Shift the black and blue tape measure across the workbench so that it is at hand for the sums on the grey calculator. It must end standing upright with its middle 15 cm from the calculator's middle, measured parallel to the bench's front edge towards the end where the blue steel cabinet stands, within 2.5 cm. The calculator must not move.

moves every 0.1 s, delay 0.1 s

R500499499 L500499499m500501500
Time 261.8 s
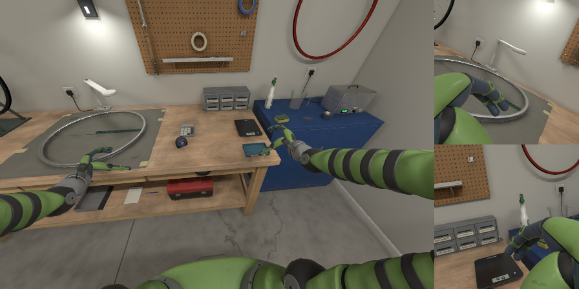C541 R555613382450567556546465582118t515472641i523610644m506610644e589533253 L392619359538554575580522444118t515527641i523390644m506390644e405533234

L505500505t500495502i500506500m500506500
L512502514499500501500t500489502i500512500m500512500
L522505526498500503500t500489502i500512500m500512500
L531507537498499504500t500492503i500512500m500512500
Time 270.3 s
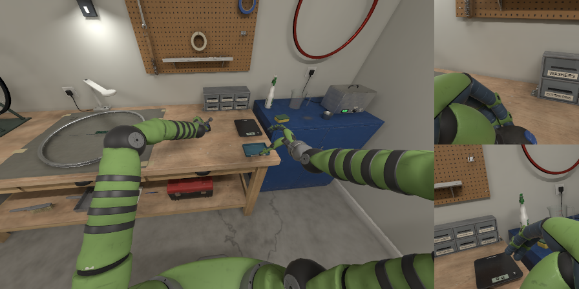C542 R558609378451567556546465582118t515472641i523610644m506610644e591529249 L480640457532573560562532428033t514485648i523438644m506436644e436569328

L504507531
L503510526
L501513518
L500514511
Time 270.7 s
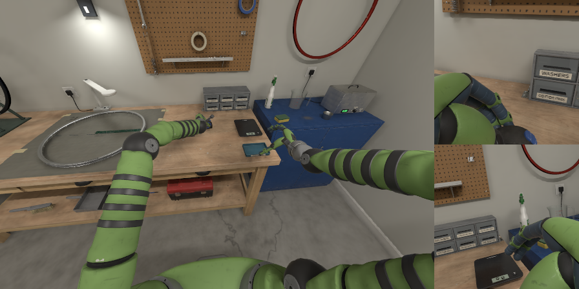C542 R558609378451567556546465582118t515472641i523610644m506610644e591529249 L483643468533573560560532427033t514485648i523438644m506436644e441580334

L499513505
L499511502
L499509500
hold
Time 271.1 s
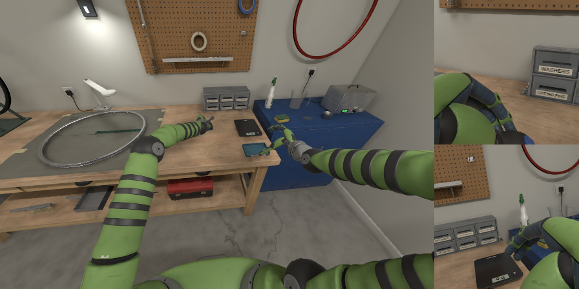C542 R558609378451567556546465582118t515472641i523610644m506610644e591529249 L483647472533573560560532427032t515484648i523437644m506437644e443585336

hold
hold
L499499499t502483500i499513495m500507497
Lt500494500i500504499m500503499
Lt500501500i500499500m500499500
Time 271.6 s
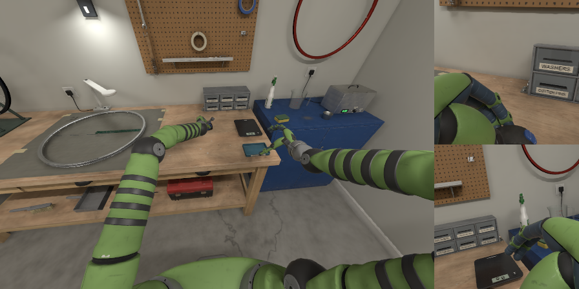C542 R558609378451567556546465582118t515472641i523610644m506610644e591529249 L483649472533573560560532427033t515484648i523437644m506436644e443586336

Lt500501500m500499500
Lt500502500i499499499m500498499
Lt500502500i500498499m500498499
Lt500506500i500493500m500493500
Lt500514498i500484500m500487500
Lt500517497i500484500m500485500
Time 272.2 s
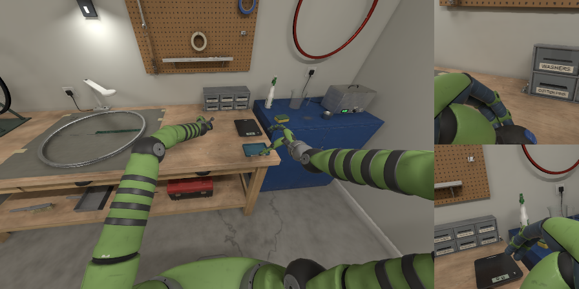C542 R558609378451567556546465582118t515472641i523610644m506610644e591529249 L483649472533573560560532427042t515489647i523432644m506432644e443586336

Lt500511497
Lt500503499
Lt500498500
L498498499
L494493497
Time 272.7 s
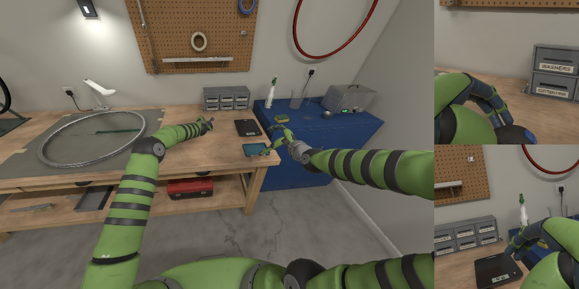C542 R558609378451567556546465582118t515472641i523610644m506610644e591529249 L483649472533573560560533427071t515503645i523416644m506417644e443586336

L489487494
L482478490
L477472486
L472464481
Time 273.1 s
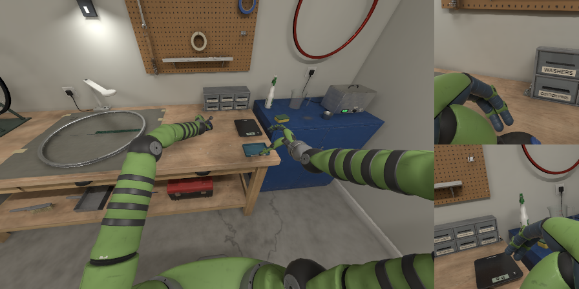C542 R558609378451567556546465582118t515472641i523610644m506610644e591529249 L480646471533573560560533427070t515502645i523416644m506417644e441583335

L470459476
L473457470
L478459466
L486466467
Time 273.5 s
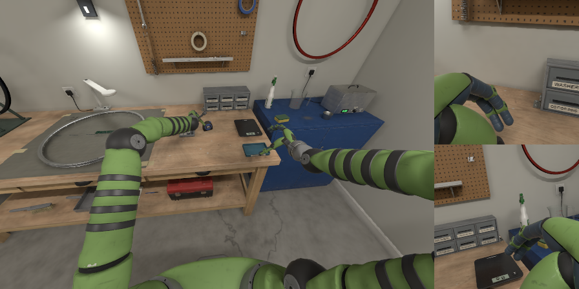C542 R558609378451567556546465582118t515472641i523610644m506610644e591529249 L471634464533572560560533427070t515502645i523416644m506417644e433570328

L492474472
L496485481
hold
L499497496
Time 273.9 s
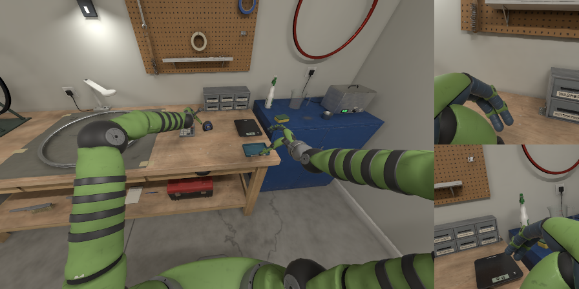C542 R558609378451567556546465582118t515472641i523610644m506610644e591529249 L468624455533572560560533427070t515502645i523416644m506417644e428560320

hold
hold
hold
hold
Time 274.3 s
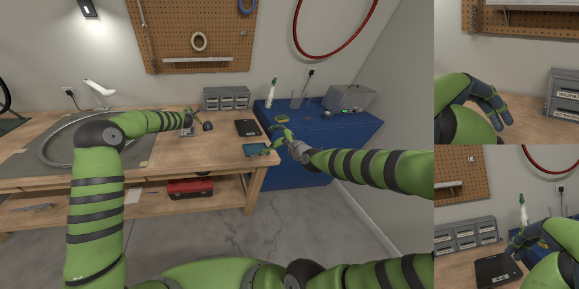C542 R558609378451567556546465582118t515472641i523610644m506610644e591529249 L467624454533573560560532427070t515502645i523416644m506417644e428559319

hold
hold
hold
hold
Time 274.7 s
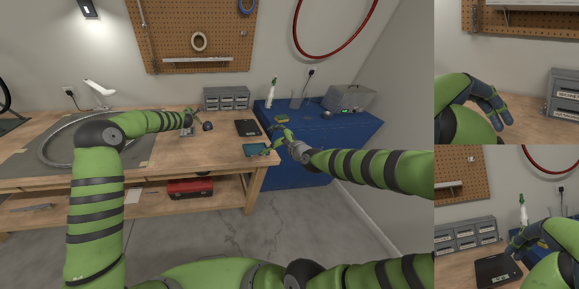C542 R558609378451567556546465582118t515472641i523610644m506610644e591529249 L467624454533573560560532427070t515502645i523416644m506417644e428559319

hold
hold
hold
hold
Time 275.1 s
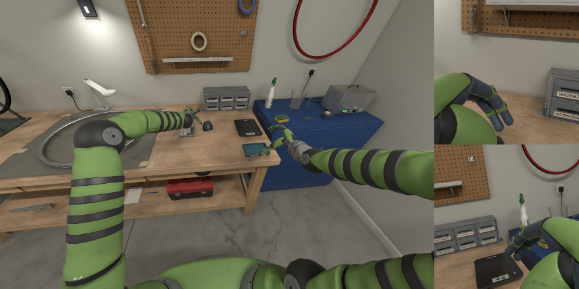C542 R558609378451567556546465582118t515472641i523610644m506610644e591529249 L467624454533573560560532427070t515502645i523416644m506417644e428559319

done
